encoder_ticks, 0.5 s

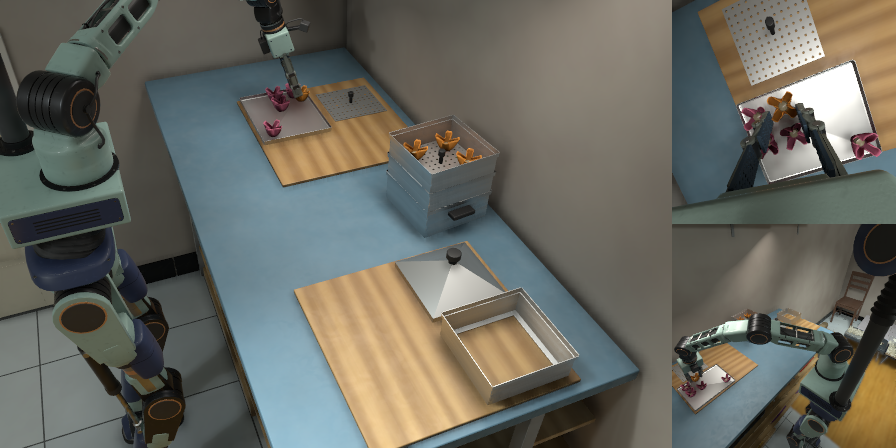R joints -49 66 -21 54 10 50 42, 612 420 933, 26 -2 -96, -10 -100 0, 43. Torso joints 447. Base. Camera 118 -1148 1822, 28 71 -65, 93 -37 0
1489,2804,1812,2665,2161,2622,2530,43,447,0,0,2048

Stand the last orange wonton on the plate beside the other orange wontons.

1553,2666,1827,2815,2150,2594,2415,41,447,0,0,2048
